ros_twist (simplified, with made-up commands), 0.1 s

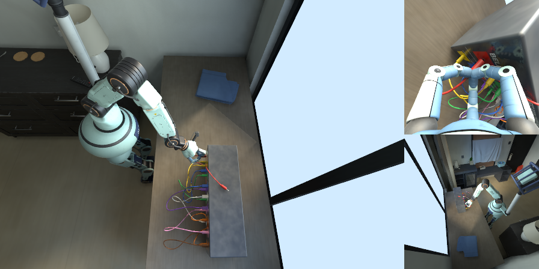R 443 -281 164, 56 -18 -81, 13 -95 30, 0, tips 0 -7 133, 5 4 130, -7 8 134. Base. Camera 324 -648 1208, 13 43 -89, 98 -20 5

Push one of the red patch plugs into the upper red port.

twist: {linear: {x: 0.016, y: -0.006, z: -0.003}, angular: {x: 0.00, y: 0.00, z: 0.00}}
gripper: {position: 0.017}
thumb: {thumb_x: 0.000, thumb_y: 0.000, thumb_z: 0.000}
index: {index_x: 0.000, index_y: 0.000, index_z: 0.000}
middle: {middle_x: 0.000, middle_y: 0.000, middle_z: 0.000}
cmd_vel: {linear: {x: 0.000, y: 0.000}, angular: {z: 0.00}}
